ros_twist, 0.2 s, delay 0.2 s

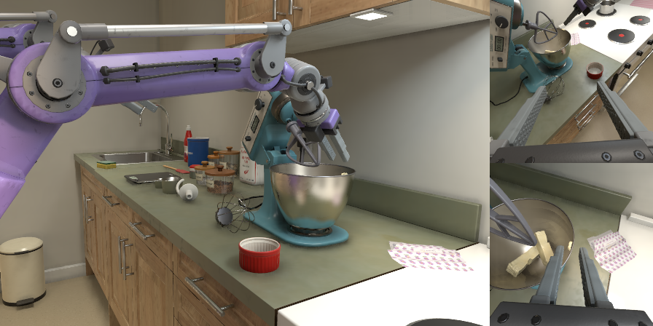R 724 -115 229, 71 21 -67, 27 -96 -1, 24. L 372 182 330, 65 -54 -53, -65 -76 -4, 80. Camera 93 -731 334, 52 84 -14, 85 -53 1

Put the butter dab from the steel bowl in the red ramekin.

right_twist: {linear: {x: 0.000, y: 0.000, z: 0.000}, angular: {x: -0.03, y: -0.01, z: 0.00}}
right_gripper: {position: 0.024}
left_twist: {linear: {x: 0.000, y: 0.000, z: 0.000}, angular: {x: 0.00, y: 0.00, z: 0.00}}
left_gripper: {position: 0.080}
